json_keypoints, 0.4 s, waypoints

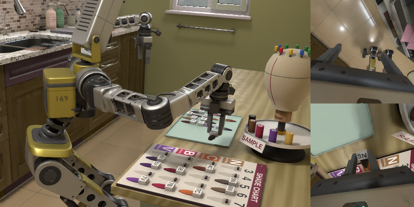R 423 -409 74, 0 0 -100, 68 -73 0, 29. L 405 343 180, 0 0 -100, 0 -100 0, 110. Base. Camera -238 -1503 568, 35 89 -31, 94 -35 5
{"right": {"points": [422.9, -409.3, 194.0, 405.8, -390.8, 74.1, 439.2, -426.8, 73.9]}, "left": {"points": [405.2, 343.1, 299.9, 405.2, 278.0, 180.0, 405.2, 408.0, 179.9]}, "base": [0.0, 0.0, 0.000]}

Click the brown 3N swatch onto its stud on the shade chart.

{"right": {"points": [413.2, -493.7, 192.7, 411.9, -483.4, 72.7, 412.8, -503.6, 72.7]}, "left": {"points": [405.3, 343.0, 299.9, 405.3, 278.1, 179.8, 405.3, 408.1, 179.9]}}
